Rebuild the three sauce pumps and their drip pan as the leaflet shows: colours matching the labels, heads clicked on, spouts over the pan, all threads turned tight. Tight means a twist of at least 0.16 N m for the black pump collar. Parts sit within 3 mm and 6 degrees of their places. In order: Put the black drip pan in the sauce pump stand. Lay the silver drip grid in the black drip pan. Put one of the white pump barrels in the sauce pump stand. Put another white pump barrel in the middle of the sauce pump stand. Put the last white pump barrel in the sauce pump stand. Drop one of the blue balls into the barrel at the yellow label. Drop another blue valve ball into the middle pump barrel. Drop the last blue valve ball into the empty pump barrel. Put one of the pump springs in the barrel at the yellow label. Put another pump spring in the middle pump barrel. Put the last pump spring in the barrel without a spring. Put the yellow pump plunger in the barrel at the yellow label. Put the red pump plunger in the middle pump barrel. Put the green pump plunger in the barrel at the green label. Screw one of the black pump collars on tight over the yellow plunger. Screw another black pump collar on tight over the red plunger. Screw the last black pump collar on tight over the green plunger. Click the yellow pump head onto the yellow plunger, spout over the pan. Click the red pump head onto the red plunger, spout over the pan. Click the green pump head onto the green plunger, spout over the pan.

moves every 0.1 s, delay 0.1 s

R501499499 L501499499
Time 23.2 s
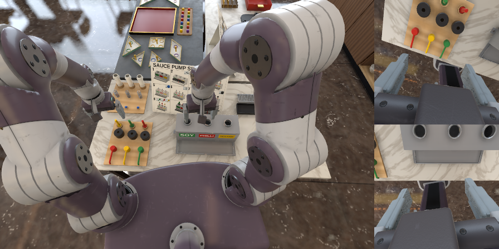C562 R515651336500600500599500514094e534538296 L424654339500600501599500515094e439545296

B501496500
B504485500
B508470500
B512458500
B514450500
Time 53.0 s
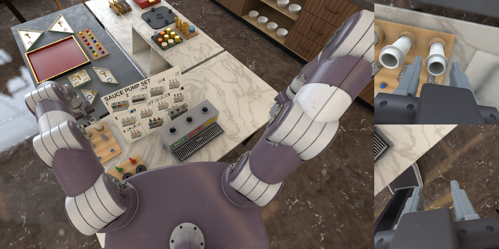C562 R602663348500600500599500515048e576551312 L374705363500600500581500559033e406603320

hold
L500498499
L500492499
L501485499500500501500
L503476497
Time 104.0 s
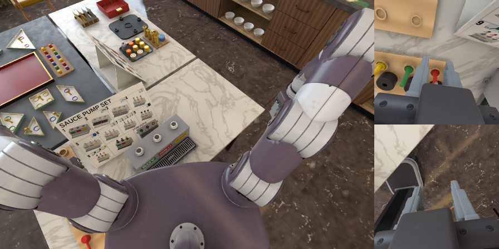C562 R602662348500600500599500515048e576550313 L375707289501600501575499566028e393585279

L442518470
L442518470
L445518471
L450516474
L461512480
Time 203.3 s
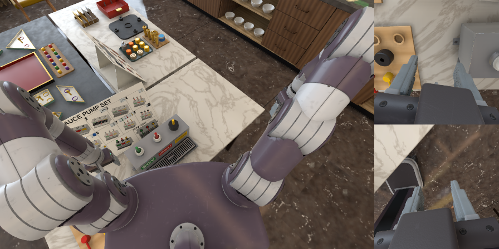C562 R602662348500600500599500515048e576550313 L417692295501600500582499557064e425564288

Re500500500 L470533451499454501500e469532468
Re500500500 L470533450499454501500e468532466
L471533450498455501500
L475529453498460501500
L480524461499467501500
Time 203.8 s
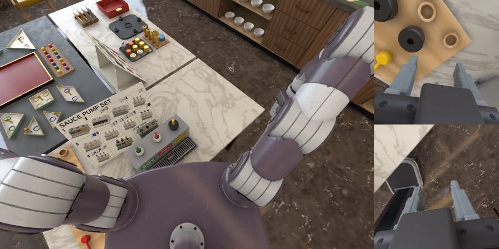C562 R602662348500600500599500515048e576550313 L400710268502600501511499599064e410582268

L486517473499477501500
L493510483498486501500
L497504492
hold
hold
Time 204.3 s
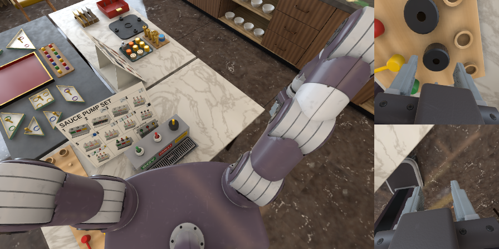C562 R602662348500600500599500515048e576550313 L394716258501600500480500598064e402590258

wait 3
L500500499
hold
hold
L501505500
L501510500
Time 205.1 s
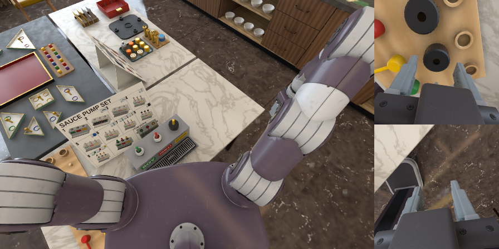C562 R602662348500600500599500515048e576550313 L394716258501600500481500598064e402590258

L501514500
L500516500
L500515499500499501500
L501511499
hold
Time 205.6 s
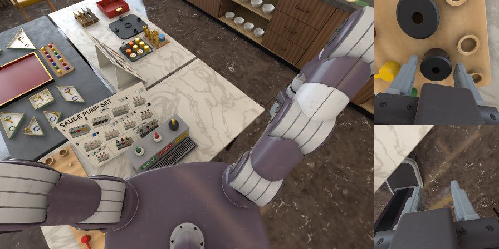C562 R602662348500600500599500515048e576550313 L395724258500600500480500598064e403598258

L500500500
hold
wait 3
L499500500
hold
hold
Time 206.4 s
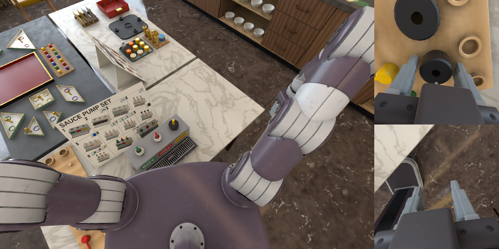C562 R602662348500600500599500515048e576550313 L394726258500600500480500598064e403599258

hold
L500499500500500500481
hold
hold
hold
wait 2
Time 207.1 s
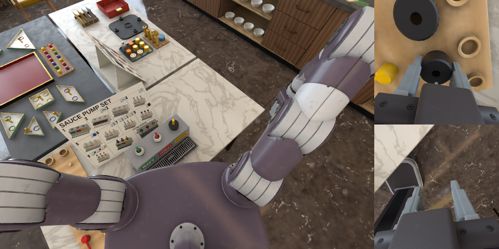C562 R602662348500600500599500515048e576550313 L395725258500600500480500598049e403599258

hold
L501500499
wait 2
L501500499500500499500
L501496499
L501488501
L507480507500498500500
L516475517500495500500
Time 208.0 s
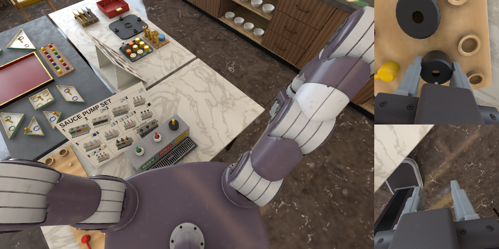C562 R602662348500600500599500515048e576550313 L395723258500600500480500598049e403597258

L526470527500493500500
L534465535500491500500
L538463539500490499500
L538463541501489499500
L538463541501489499500
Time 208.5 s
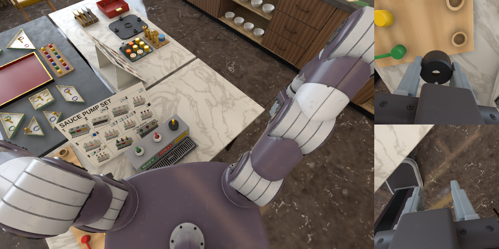C562 R602662348500600500599500515048e576550313 L412704276499600498464501593049e421575276

L538463540501489499500
L538464541501489499500
L538464542501489499500
L538469541501489499500
L537478540501490498500
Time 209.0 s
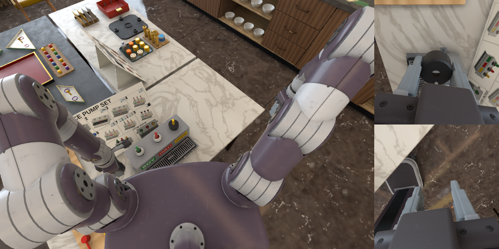C562 R602662348500600500599500515048e576550313 L433683300498600499444500583049e439555295

L534485537501490498500
L524492526501493499500
L514497516501496499500
L510498511501497499500
L509498510500497500500
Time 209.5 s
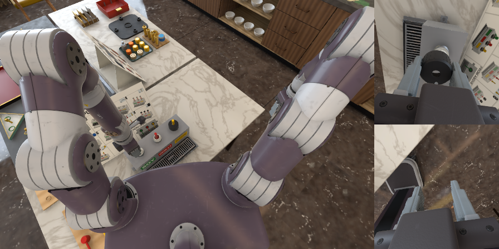C562 R602662348500600500599500515048e576550312 L447678314500600500434500575049e448551306

L509499511500497500500
L510500511500497500500
L510499510501497500500
L510499510501497500500
Re500500500 L510499510500497501500e510503501
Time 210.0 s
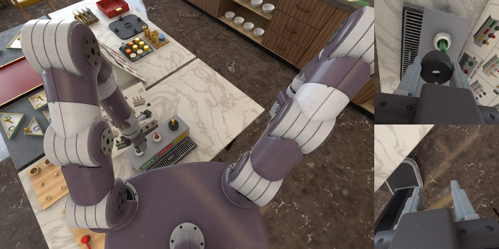C562 R602662348500600500599500515048e576549313 L453678320500600500429500571049e454552312

L512499513501497501500e512503498
L510498509500497500500
L509497505
hold
hold
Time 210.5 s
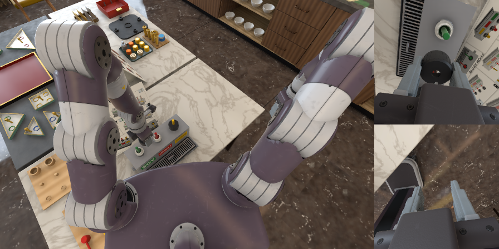C562 R602662348500600500599500515048e575550312 L457678325498600501427498568049e457552312

hold
hold
hold
L499499498
hold
hold
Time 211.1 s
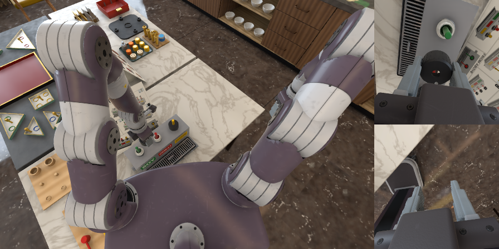C562 R602662348500600500599500515048e575550312 L457678325499600501427498568049e457552312

hold
L500499499
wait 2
L499500499
hold
L499499500501499500500
L500498505503499500500
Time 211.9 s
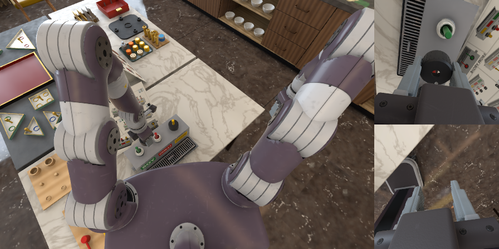C562 R602662348500600500599500515048e575550312 L457678326499600501426498568049e457552311

L502498510506499500500
Re500499500 L505498512507499499500e502500494
Re500499500 L506498511507499498500e501501491
L507497509506499496500e500500494
L507497508505499496500
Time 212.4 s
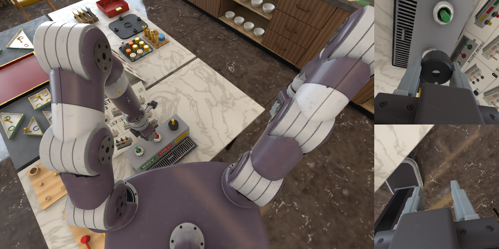C562 R602662348500600500599500515048e575549312 L460676332502599512425494566049e457552309

L507497508504500496500
L508497506503500495500
L508498505502500495500
L508498504501500495500
L508497502500500495500
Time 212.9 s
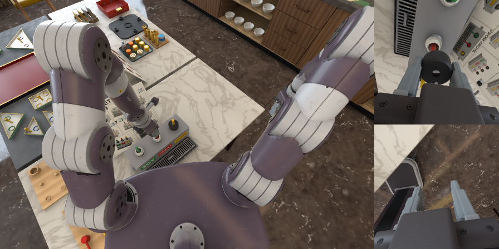C562 R602662348500600500599500515048e576549312 L465675336510598517425497566049e457551310

L507498501499499495500
L506498500498499496500
L506498499497500497500
L505498498496500498500
L503498497496500499500
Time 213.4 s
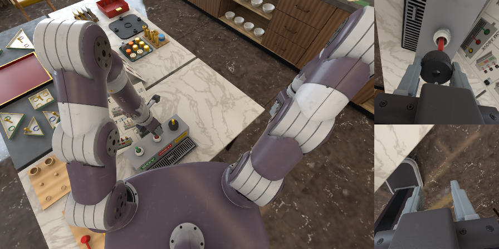C562 R602662348500600500599500515048e576549312 L469674336517598512424505565049e457551310

L502499497496500500500
L500499497496499502500
L498499496496499503500
L497499497496499504500
L496500498496499505500
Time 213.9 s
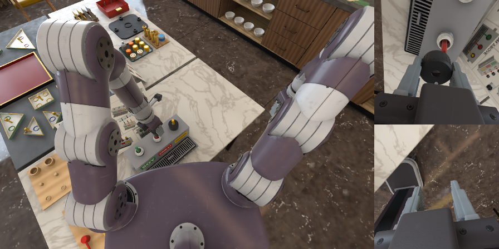C562 R602662348500600500599500515048e576549312 L469674335513599504423508564049e459551310

L494500498497498507500
L492499500498498508500
L492498500499498508500
L494499500
L497499500
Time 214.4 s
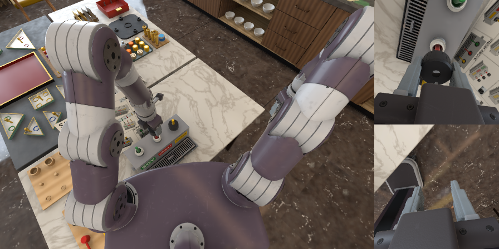C562 R602662348500600500599500515048e575549312 L466674335500600500421501561049e461552310

hold
hold
L499506498
L500514498501500501500
L500522499
L500527499500500500500
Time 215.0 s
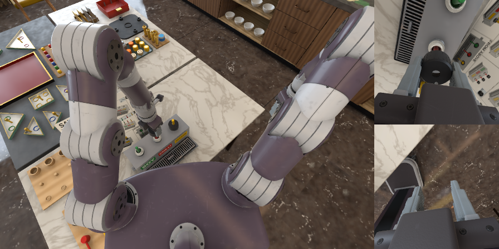C562 R602662348500600500599500515048e576549313 L466678335499600500421499561049e463556315

L500524499
L499519498
L499518497
L500517499
L500513499
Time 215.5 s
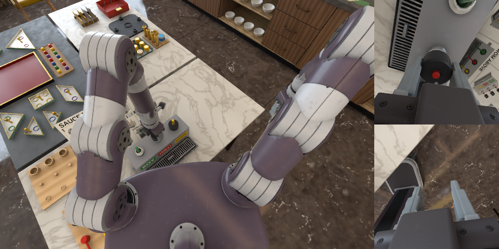C562 R602662348500600500599500515048e575549312 L466690335499600500421500561049e464565321

L499509499
L499504499
hold
hold
hold
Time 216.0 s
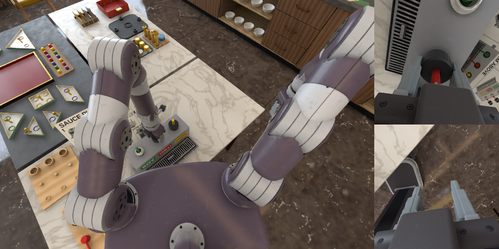C562 R602662348500600500599500515048e576549313 L466694335499600500421499561049e465568324

L499501498500515500500
L498501498500532500500
L498501498500545499500
L498501498500553499500
L498501498499556500500
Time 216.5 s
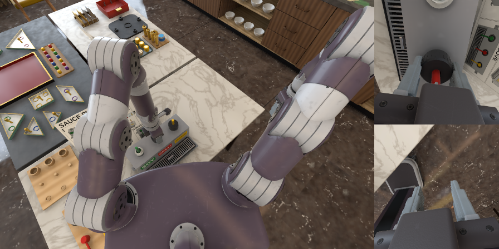C562 R601662348500600500599500515048e575549312 L465694335500600501463499593049e464568324

L498501499499556500500
L498501499499556500500
L498501499499557500500
L498501499499557500500
L498501499499556500500
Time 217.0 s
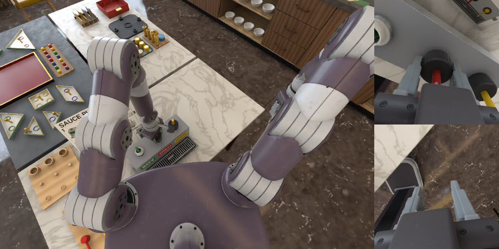C562 R601662348500600500599500515048e575549313 L465694335500600502564499577049e464569324

L498501499499556500500
L498501500499557500500
Re500500500 L499501500499557500500e499502500
L499501500500556500500
L499501499500556500500
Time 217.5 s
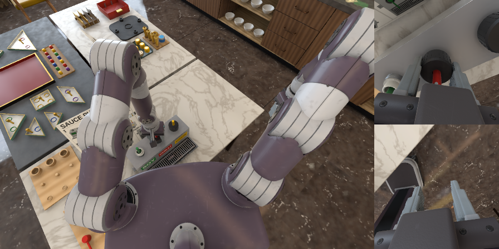C562 R602663348500600500599500515048e576551313 L465696335500600501599500489049e463570325

L499501499499556501500
L499501499499556501500
Re500500500 L499501499499556500500e500502498
L500501499500556500500
L500501499500556500500
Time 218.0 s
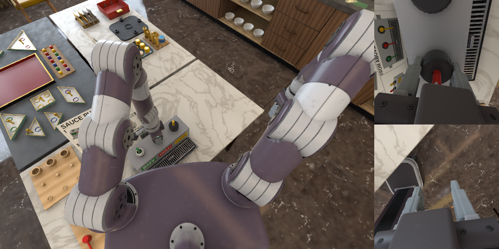C562 R602663348500600500599500515048e576551313 L465696336500600501528501404049e464570325

L500501499499557500500
L500501499499556500500
L500501498499556500500
L500501498499556500500
L500501498499557500500
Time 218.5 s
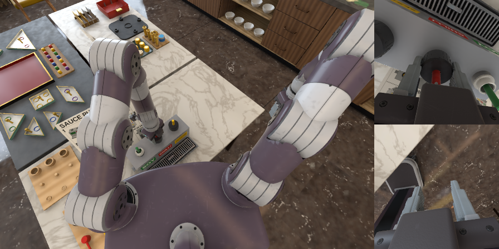C562 R602663348500600500599500515048e576550312 L465696336500600502436501423049e464570325

L500501498500553500500
L499500498500532500500
L499500498499511500500
hold
hold
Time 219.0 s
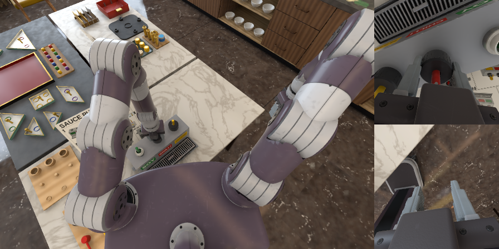C562 R602663348500600500599500515048e575550312 L465696336500600502401500485049e464570325

L499500498499484500510
L499500498499466500500
L499500498500454501500
L499500498500446501500
L499500498499442500500
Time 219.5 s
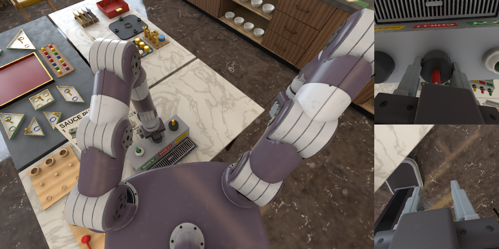C562 R602663348500600500599500515048e576550312 L465696336500600502424501435059e464570325

L499499498499442500500
L499499498499443501500
Re500501500 L499500499499444501500e500501497
L500500500500443501500
L499500498500443500500
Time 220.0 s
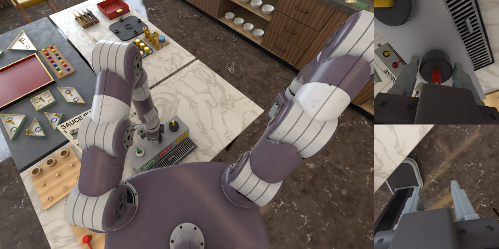C562 R602664348500600500599500515048e575551312 L465697336500600501524501403059e464571325

L499498499500443500500
L499500498499443500500
L499500498499443500500
L499500499500443500500
L499499499500444501500
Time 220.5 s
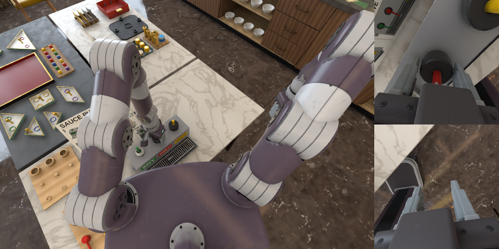C562 R602663348500600500599500515048e575551312 L465697335500600501598500480059e464570325

L499499498500444500500
L499500498500444500500
L499500499500444500500
L500500499500443500500
L500499499500443500500
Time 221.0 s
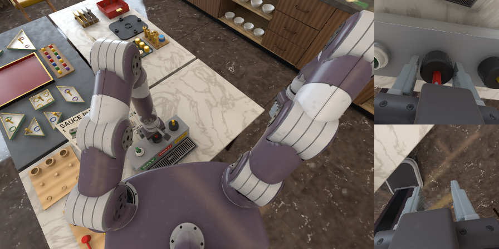C562 R602663348500600500599500515048e575551312 L465697335499600501562500579059e464571325

L499499499500443500500
L499499499500444500500
L499500499500444500500
L499500499501443500500
L499499499501443500500
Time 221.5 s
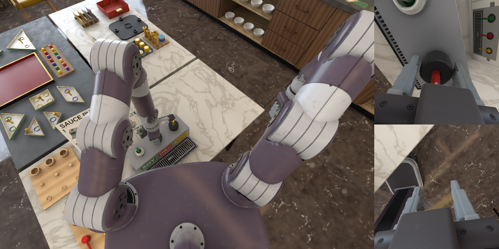C562 R602663348500600500599500515048e575551312 L465697335499600500467500594059e464571325

L500499499500448500500
L500499499500469500500
L499499499500490500500
hold
hold
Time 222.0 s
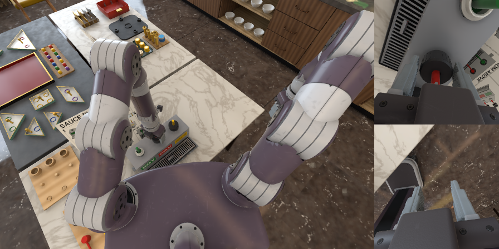C562 R602663348500600500599500515048e575551312 L465696335500600500412500548059e464570325

L499499499500517500486
L499500499500534500500
L499500499500546499500
L499500500500554499500
L499500500500557499500
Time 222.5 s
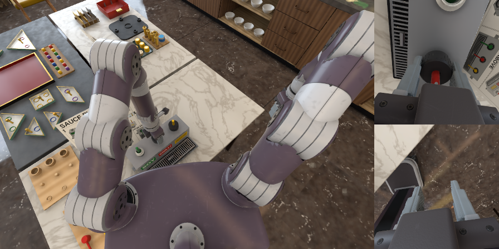C562 R601663348500600500599500515048e575551312 L465696335500600500451500587050e464570325

L499500500500557499495
L499500499500557499500
L499500499499557499500
L499500499499557500500
L499500499499557500500
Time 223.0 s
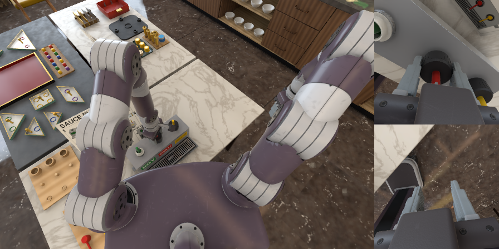C562 R601663348500600500599500515048e575551312 L465697335499600500547500588050e464570325

L499500499499557500500
L499500499499557500500
L499500499499557500500
L499500499499557500500
L499500499499557500500
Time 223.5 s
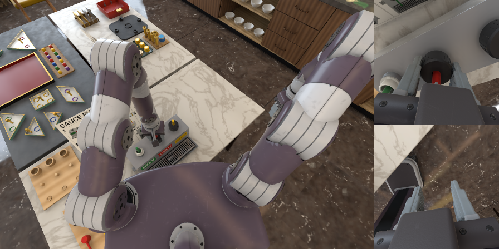C562 R602663348500600500599500515048e575551312 L465697335499600501600501497050e464571325

L499500499500557500500
L499500499500556500500
L499500499500556499500
L499500499500557499500
L499500499500557500500
